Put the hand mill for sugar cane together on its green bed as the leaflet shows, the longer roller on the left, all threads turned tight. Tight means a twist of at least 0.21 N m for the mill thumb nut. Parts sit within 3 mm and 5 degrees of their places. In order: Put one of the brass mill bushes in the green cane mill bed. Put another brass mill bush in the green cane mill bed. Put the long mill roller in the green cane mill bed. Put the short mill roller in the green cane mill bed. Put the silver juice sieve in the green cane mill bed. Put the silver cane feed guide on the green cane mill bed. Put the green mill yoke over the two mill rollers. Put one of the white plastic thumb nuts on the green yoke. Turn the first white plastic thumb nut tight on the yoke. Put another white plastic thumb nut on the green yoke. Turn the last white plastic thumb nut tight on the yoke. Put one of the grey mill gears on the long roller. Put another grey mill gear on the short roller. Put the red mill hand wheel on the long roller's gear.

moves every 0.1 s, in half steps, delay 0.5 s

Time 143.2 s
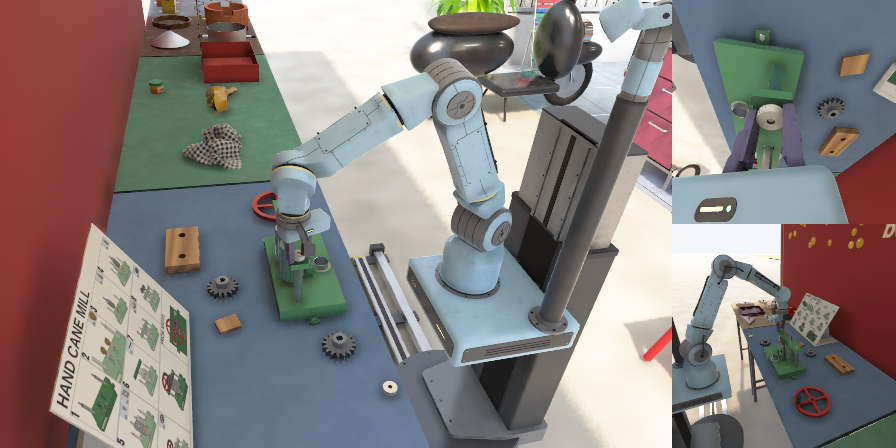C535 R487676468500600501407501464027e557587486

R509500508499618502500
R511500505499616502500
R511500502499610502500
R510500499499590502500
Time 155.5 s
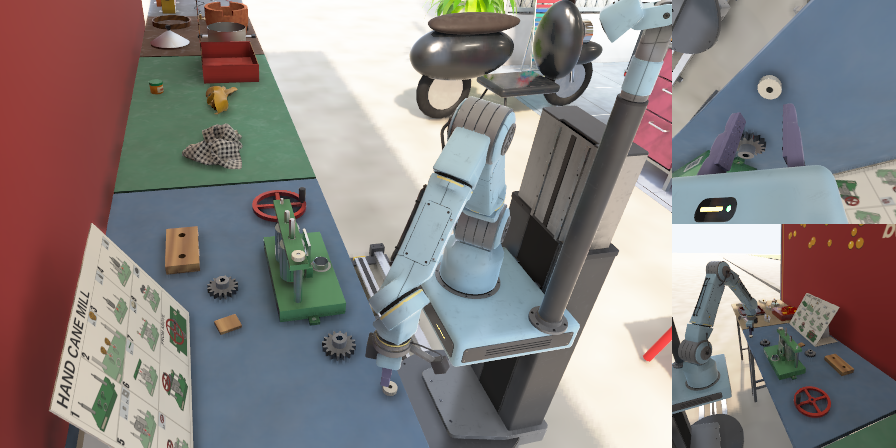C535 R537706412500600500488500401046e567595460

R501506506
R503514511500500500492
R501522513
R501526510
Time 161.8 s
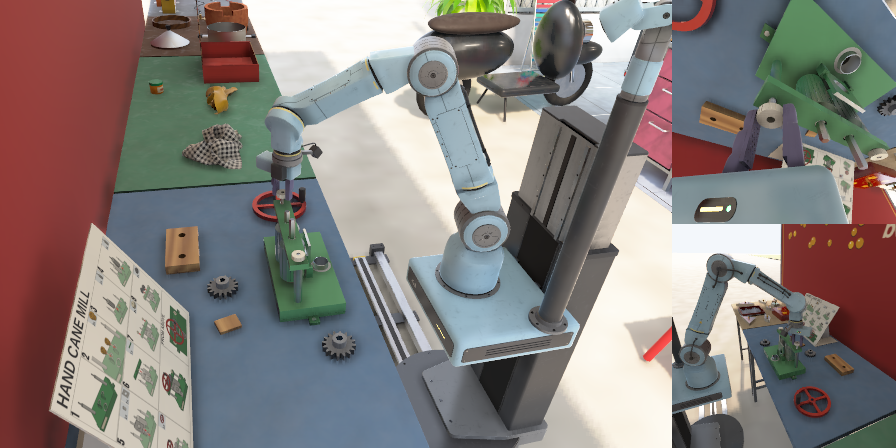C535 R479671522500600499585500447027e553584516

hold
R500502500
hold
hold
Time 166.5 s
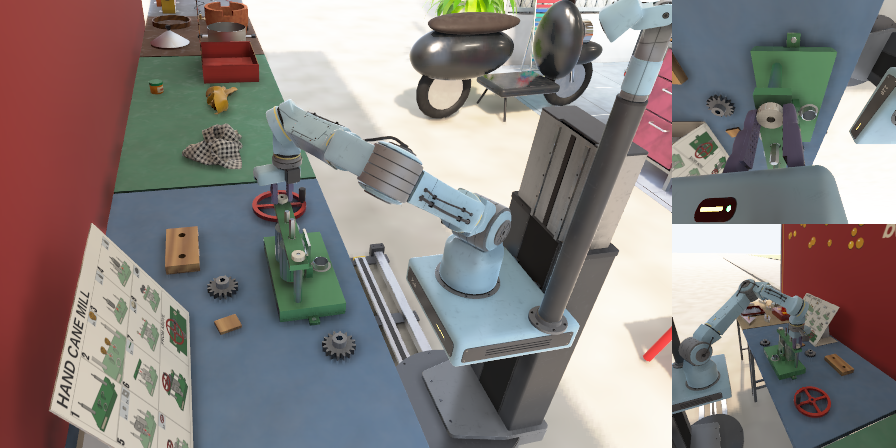C535 R479675525501600500590500544026e531617463

R502500501
R507502504
R506502509500484500500
R501500510500460500500
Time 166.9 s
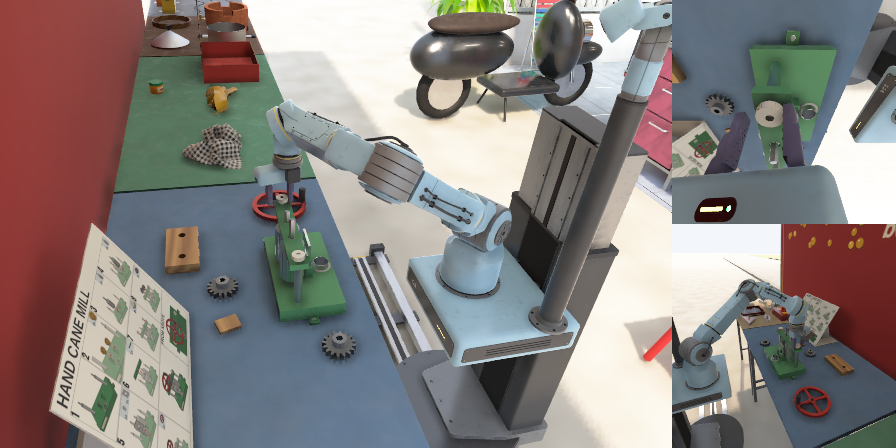C535 R480675525501600499590499544041e532617463

R494500510500430500500
R488500511502404501500
R485500512502388501500
R482498510501386498500
R481498504501386498500
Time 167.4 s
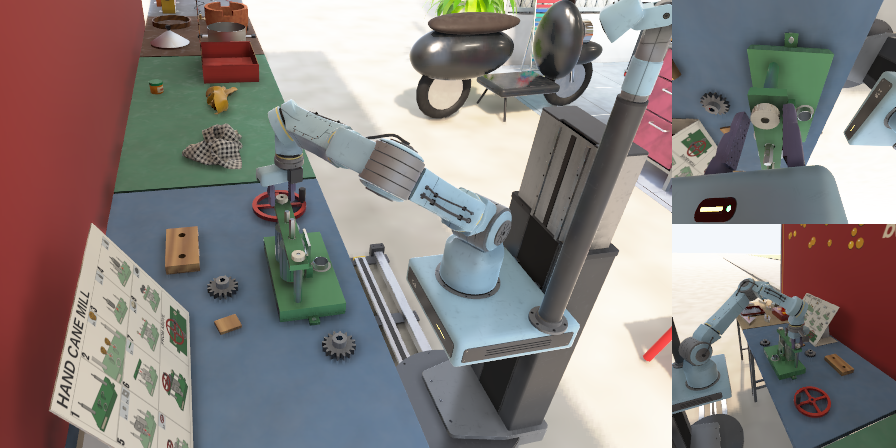C535 R481675526501600499583500557041e532614465

R479500499500382500500
R482498496500384500500
R482500491501384498500
R484500488501382498500
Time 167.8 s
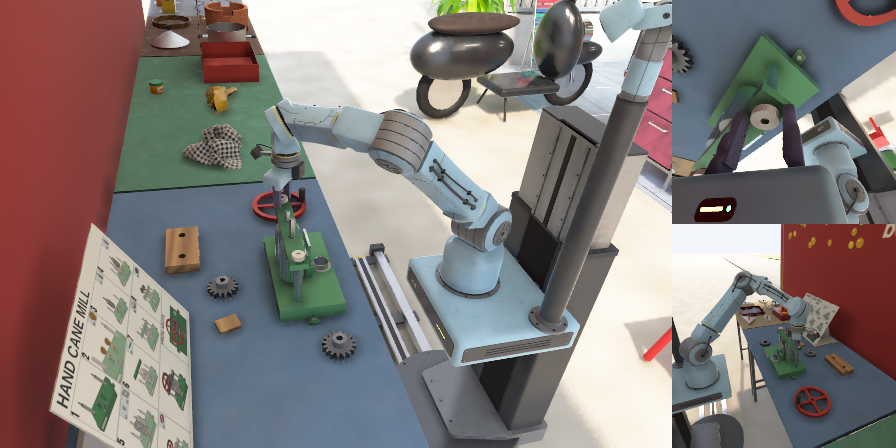C535 R477675528502600501507499600041e536604476

R489500484500382500500
R492500483500384500500
R496500481500384500500
R498500480501384498500
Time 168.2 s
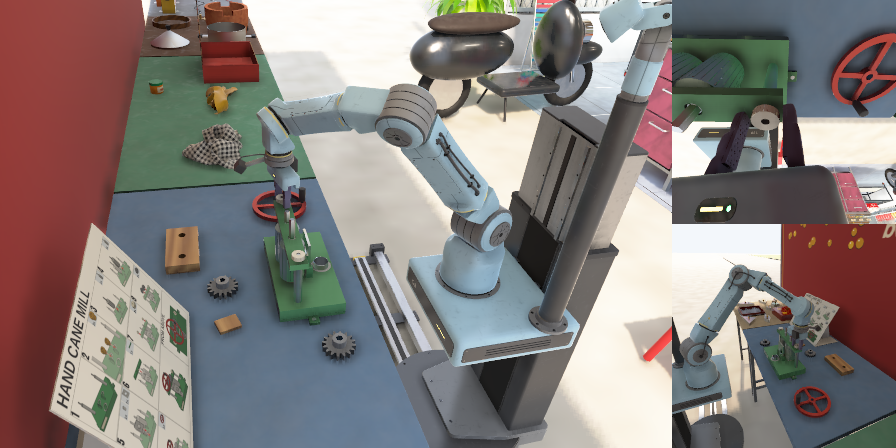C535 R473675528501600501436500577041e539597487

R506498480501384498500
R509500482500386500500
R512500484500384500500
R515500488502386501500
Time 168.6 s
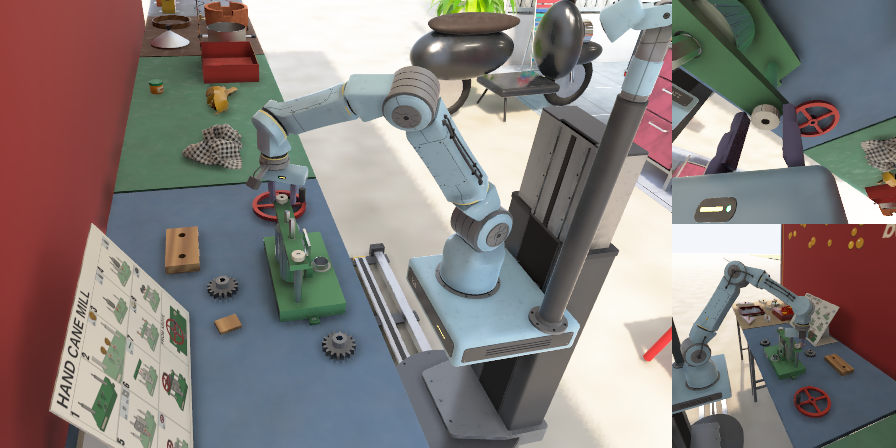C535 R472675523500600501401500489041e542592496

R517500492502386501500
R519500496501390498500
R519500500501390498500
R518500502501388498500
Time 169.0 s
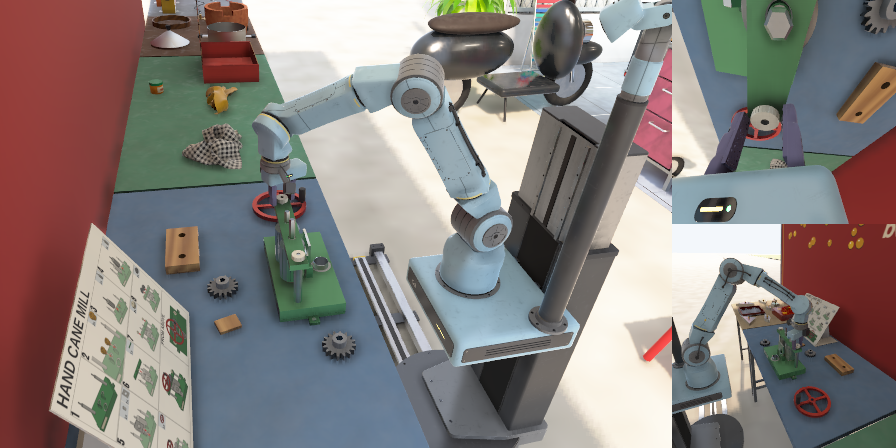C535 R473675520499600500436500423041e546589503

R517500506502392501500
R515500507500400500500
R514498508500418500500
R505500508500442500491
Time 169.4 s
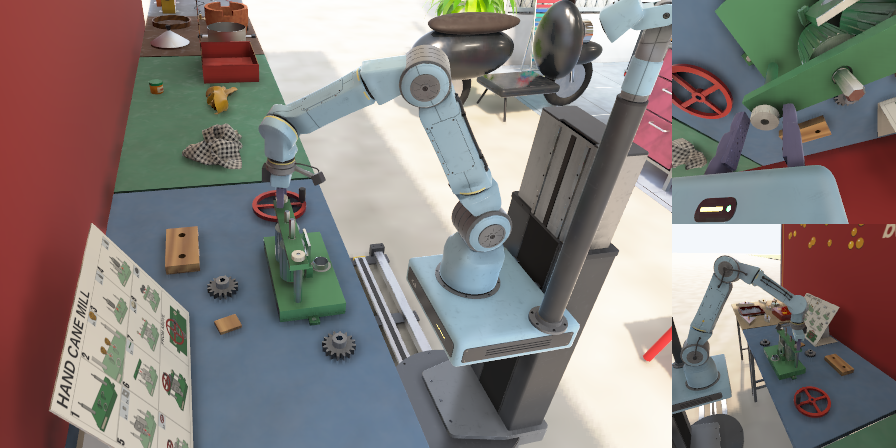C535 R478675519499600499525499403041e550586509

R497500508500470500500
R490500508500492500477
hold
hold
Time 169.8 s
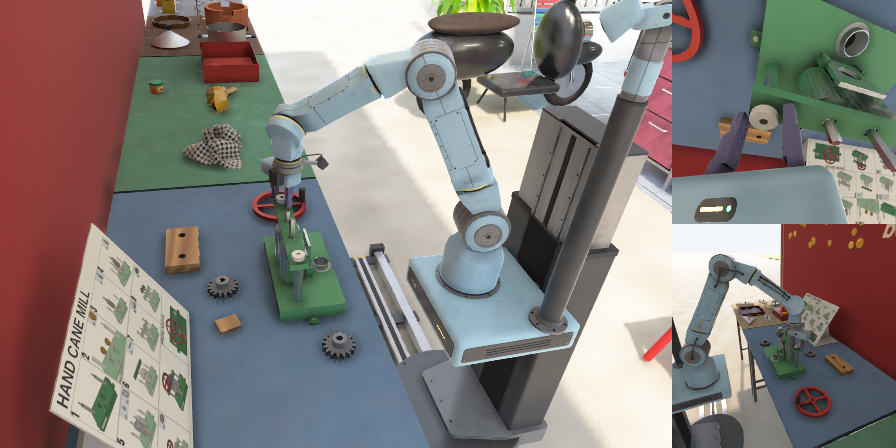C535 R481675520499600499580500440041e552584514

hold
R501500498500508500500
R499500497500530500500e498500485
R496500495500556500500
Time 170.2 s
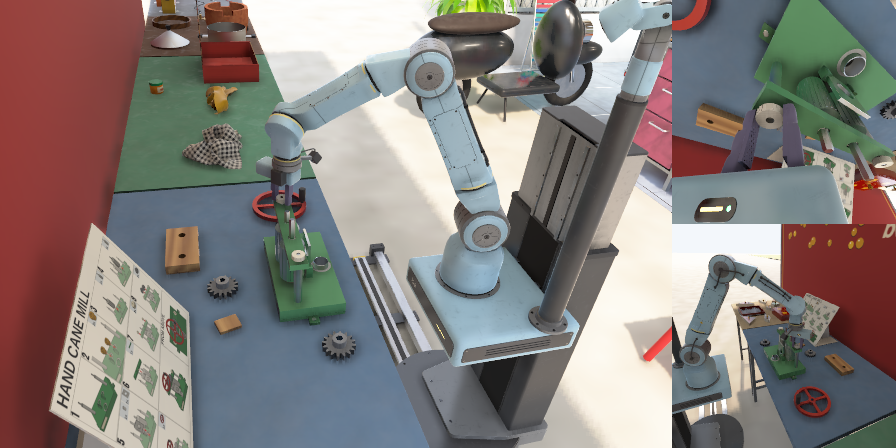C535 R479675522499600499585500447027e552585516

R494500494500582500500
R492500495499600502500
R490500496499608502500
R489500498497612501500
